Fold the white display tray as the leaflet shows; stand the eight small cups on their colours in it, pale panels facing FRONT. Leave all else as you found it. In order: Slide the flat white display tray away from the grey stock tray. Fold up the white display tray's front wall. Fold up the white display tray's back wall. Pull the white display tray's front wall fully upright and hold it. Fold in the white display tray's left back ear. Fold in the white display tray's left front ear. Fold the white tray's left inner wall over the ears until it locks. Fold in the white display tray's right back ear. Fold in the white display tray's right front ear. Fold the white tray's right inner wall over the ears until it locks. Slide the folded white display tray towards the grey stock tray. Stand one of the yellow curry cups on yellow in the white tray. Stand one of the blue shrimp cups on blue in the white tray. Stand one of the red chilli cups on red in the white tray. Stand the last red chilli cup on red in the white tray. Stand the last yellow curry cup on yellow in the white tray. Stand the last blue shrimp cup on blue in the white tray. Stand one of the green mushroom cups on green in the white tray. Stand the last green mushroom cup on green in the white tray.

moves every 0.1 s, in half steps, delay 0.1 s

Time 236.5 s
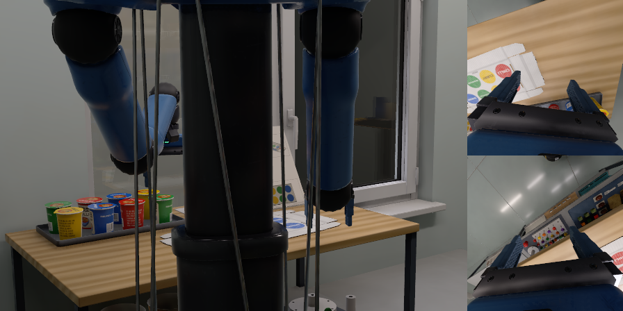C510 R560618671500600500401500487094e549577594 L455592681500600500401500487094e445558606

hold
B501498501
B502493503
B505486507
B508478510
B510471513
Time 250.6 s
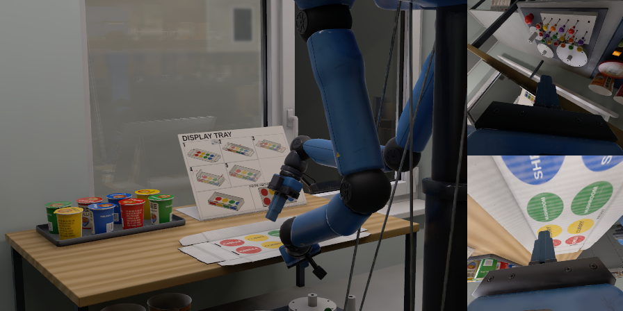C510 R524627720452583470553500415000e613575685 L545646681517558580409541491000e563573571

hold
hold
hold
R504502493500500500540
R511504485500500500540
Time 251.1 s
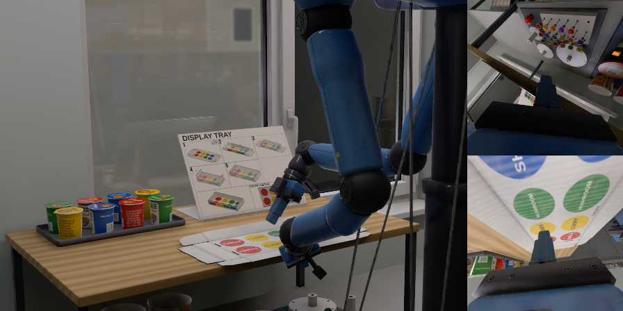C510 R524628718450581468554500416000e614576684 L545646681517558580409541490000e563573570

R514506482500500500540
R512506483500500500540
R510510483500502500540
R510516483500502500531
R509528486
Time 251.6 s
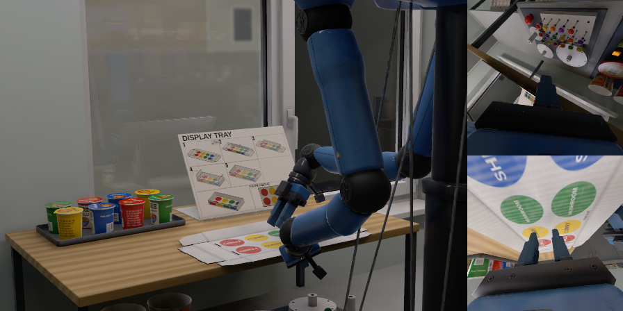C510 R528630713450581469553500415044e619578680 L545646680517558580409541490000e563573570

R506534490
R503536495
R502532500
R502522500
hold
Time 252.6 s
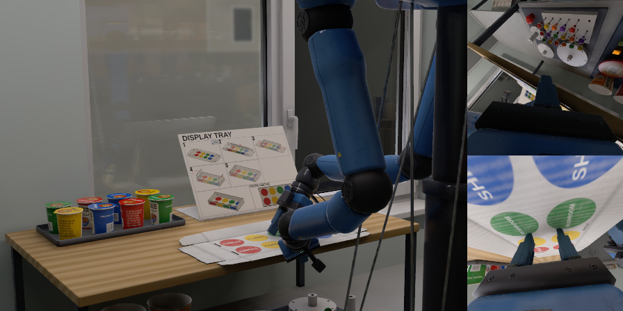C510 R528636712449580468553500415046e619578680 L544641681519561577410542489000e564573570

L490462517483500488500
L488462519482500486500
L487466522480500484500
L487470524477500483500
L486472526477500483500
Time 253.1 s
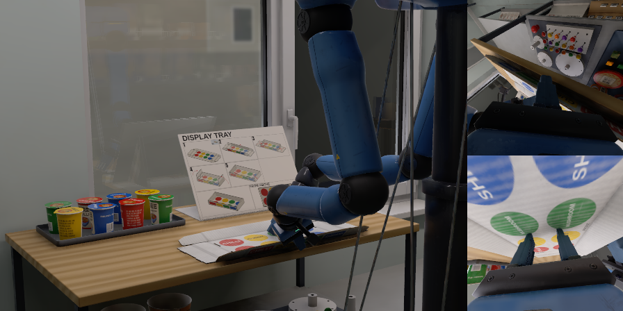C510 R528636712449580469553501415046e619578680 L542634684528572564416551480000e562576577

L484476526477500481500
L482480529477500483500
L480484529478500487500
L479490534485500489500
L478498536489500490500
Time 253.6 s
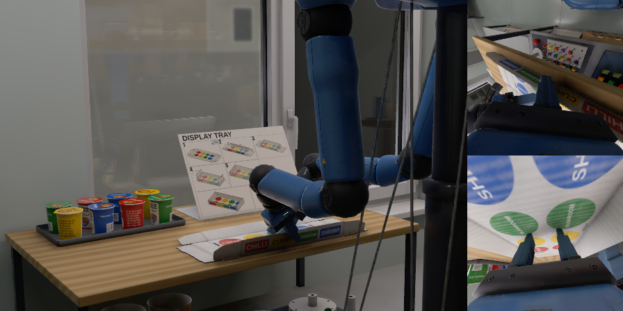C510 R528636712448580469552501415045e619578680 L539630689540579546424557468000e555580592

L479508534492498494500
L481518531497498497500
L485524524
L490524517500498500500
L494518510
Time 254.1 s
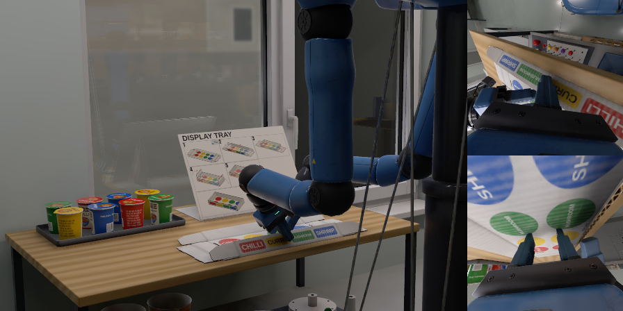C510 R528636712448580469552501415045e619578680 L536633694543579543426558466000e551581600

hold
hold
hold
hold
hold
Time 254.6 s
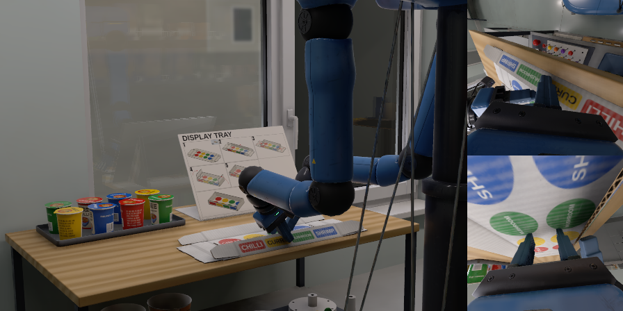C510 R528636712448580469552501415045e619578680 L536633694543579543426559466000e551581600

hold
hold
hold
hold
hold
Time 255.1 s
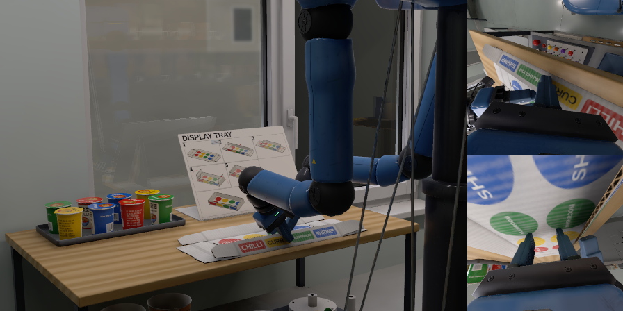C510 R528636712448580469553501415045e619578680 L536633694543579543426559466000e551581600

hold
L495508505
L498494500501502504500
L501478494505502505500
L508468482512502507500
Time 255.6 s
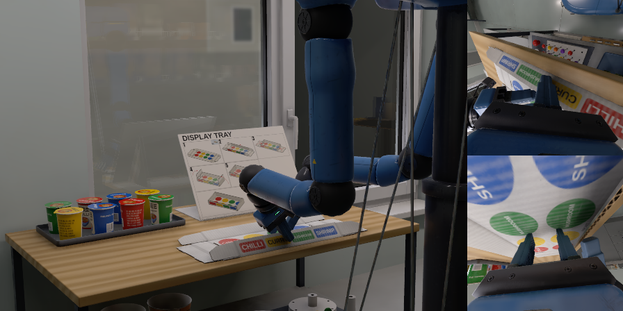C510 R528636712448580469553501415045e619578680 L537631692542579544425558467000e552581598

R504522493501498496500 L512462474514500509500
L499452486
L478444509498500499500
L459468543488500493500
R506522492 L446500568483500488500
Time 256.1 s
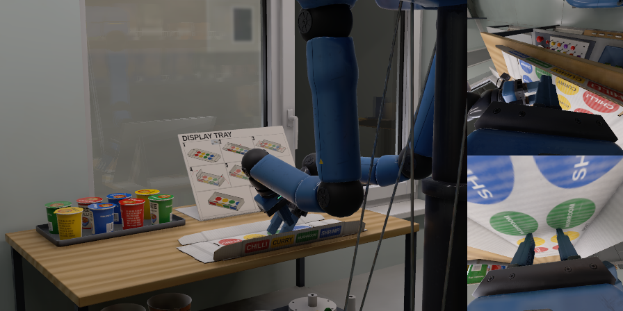C510 R528636712449580469553501415045e618578680 L535620691540579547423557470000e554580594

R509522488 L442514577480502486500
R514522480 L444516577481500488500
R516522474 L446514574481500490500
R519522475 L448510576484500492500
R514522480 L451506581
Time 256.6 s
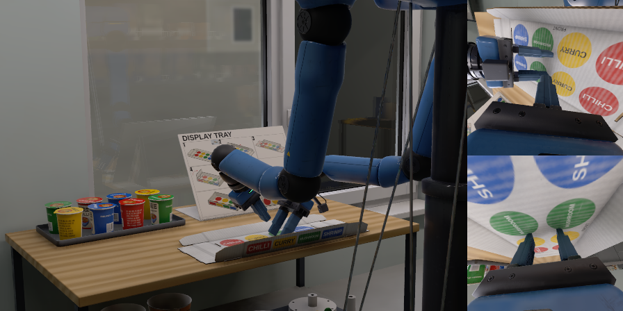C510 R529636710449580469553501415045e620578678 L520623712549581533430559460000e536579623

L452506585498500499500
L453506587
L457506586
L464518574
L475532559
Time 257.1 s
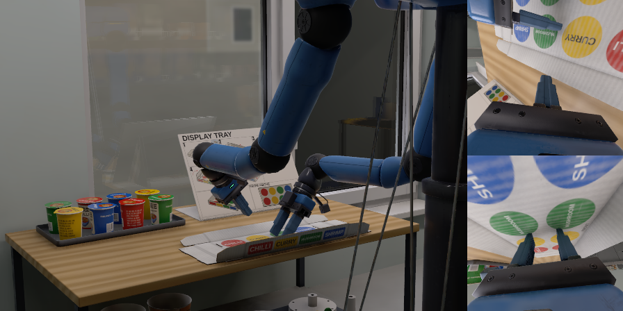C510 R530636709449580469553501415045e621579677 L508625735551581530431559458000e521566648

L491550531
L506562507
L509548496
L503520497
hold
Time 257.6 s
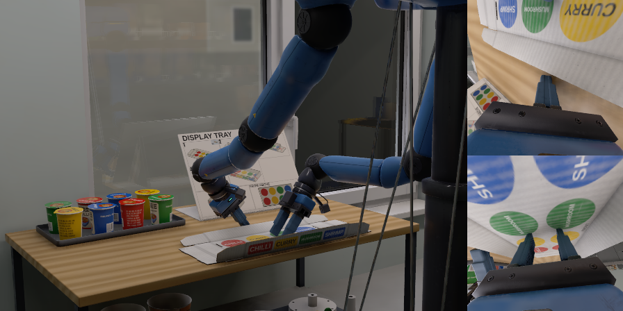C510 R530636709449580469553501415045e621579677 L507637741551581530431559458000e514555661

hold
hold
hold
L496502501
hold
hold
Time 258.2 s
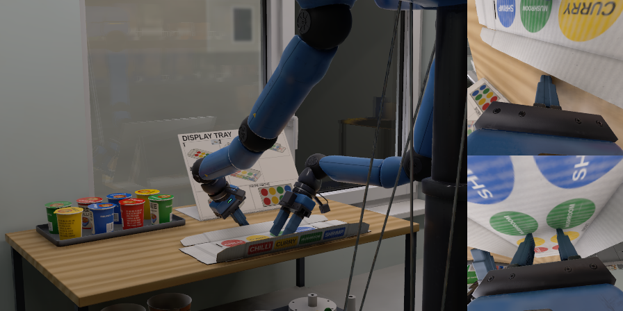C510 R530636709449580469553501415045e621579677 L507637741550581531431559458000e514555661

hold
L504504493
L511504485
L512496483
L509486486
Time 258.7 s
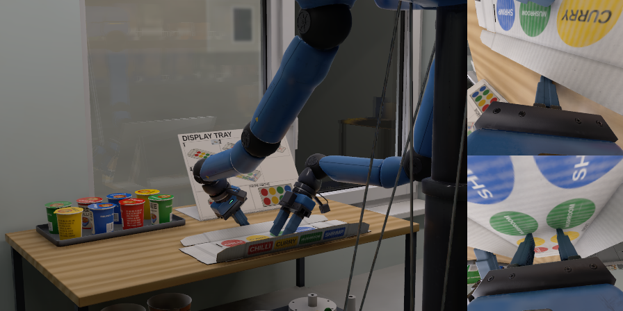C510 R530636709449580469553501415045e621579677 L509637738550581531431559458000e517560656

L509482486
L510480483
L514482480
L515484478
L518486473
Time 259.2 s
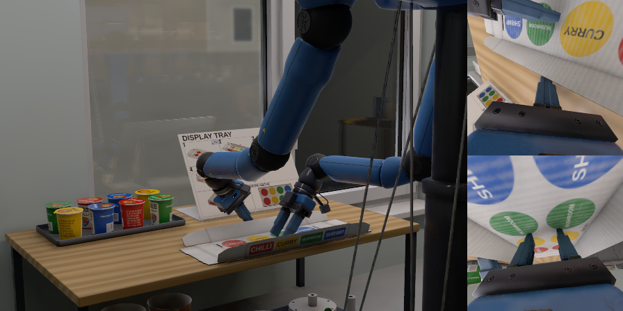C510 R530636709449580468553500415046e622579677 L511631734549581532431559458000e522566649

L522488470
L521494468
L521498468
L521506468
L520512471
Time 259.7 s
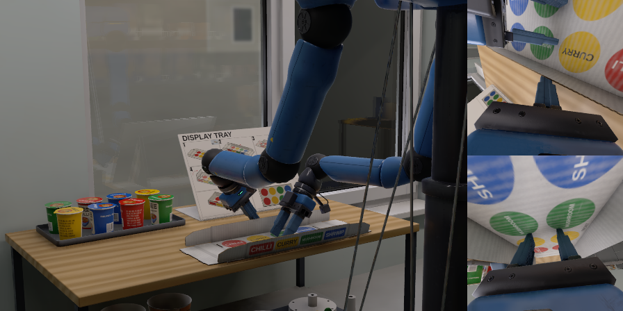C510 R530636709449580468553501415045e622579677 L515629728549581532431559458000e526571642

L518520473
L517528475
L512534483
L508532490
L504526491
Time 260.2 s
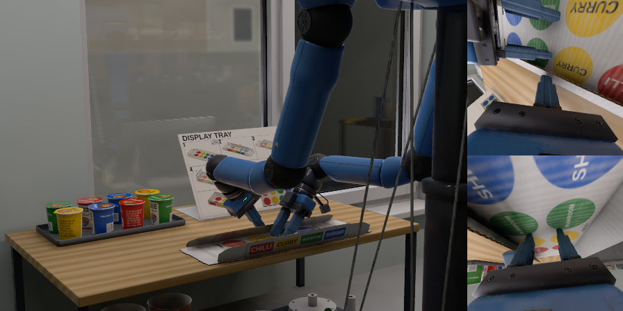C510 R530636709449580468553501415045e621579677 L518632723550581532431559459000e529574636

hold
hold
hold
hold
hold
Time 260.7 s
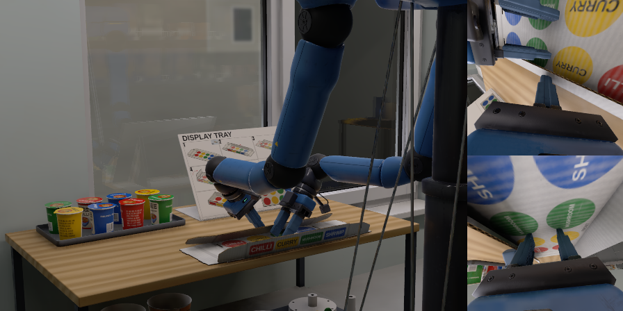C510 R530636709449580468553501415045e621579677 L518633723550580533431560459000e529574637

hold
hold
hold
hold
hold
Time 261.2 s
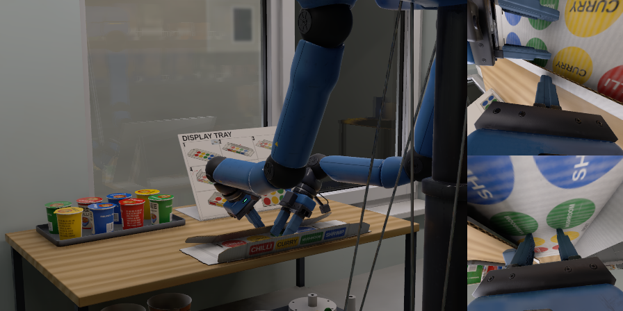C510 R530636709449580468553501415045e621579677 L518633723550580533431560459000e529574637

hold
hold
hold
hold
L500498498
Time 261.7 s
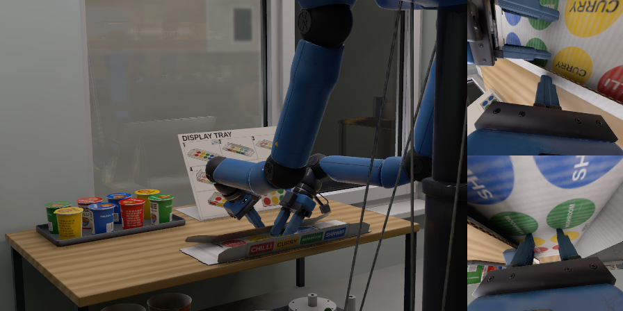C510 R530636709449580468553501415045e621579677 L518633723550580533431560459000e529574637

L495476505496500501500
L484460520
L473454525
L459450508496500507500
R503516495 L450454479492498516500
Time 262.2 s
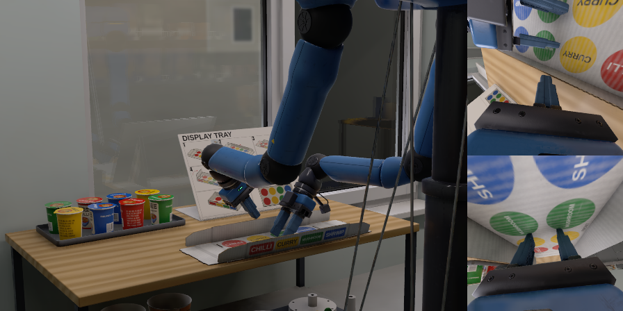C510 R530636709449580468553501415045e621579677 L512622726548582531430557457000e526572640

R503480495 L438478457489498525500
R504442493501502496500 L429502445488498529500
R510432489508502492500 L429510441487496532500
R524454478515502484500 L428510439486496536500
R532476470517502477500 L428512437486498536500
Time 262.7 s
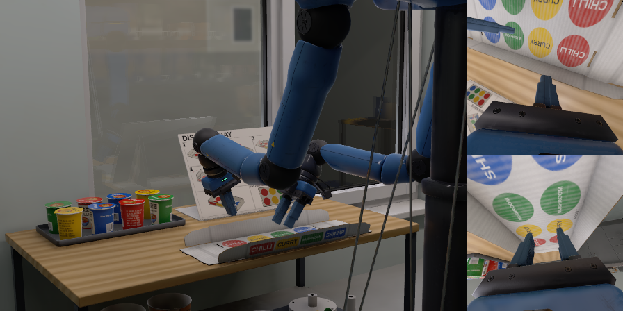C510 R533624706455585474552502415046e624580674 L493620712521595522419530450000e527574634

R536488469521502475500 L426512437486498536500
R536494469523502474500 L424512438486496536500
R537496467521502475500 L431510442487496532500
R537496467520502473500 L456506463492498520500
R536500469520500473500
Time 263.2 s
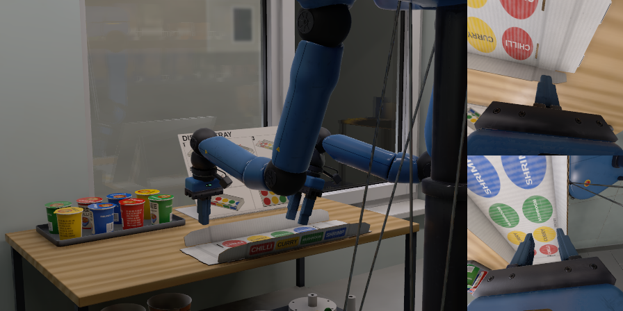C510 R543622696478597493551506414046e628581668 L475623697494599512416501446000e529576629

R527520477515500476500 L500502500499500502500
R521544485507500478500
R512560491501500479500
R507562496500498482500
R506540499 L498500500
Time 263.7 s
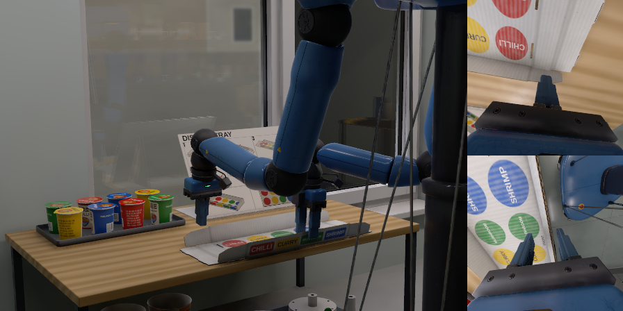C510 R548634693499600500553501415046e625580668 L475623697493599512416500446000e529576629

R501512498500500498500
hold
hold
hold
hold
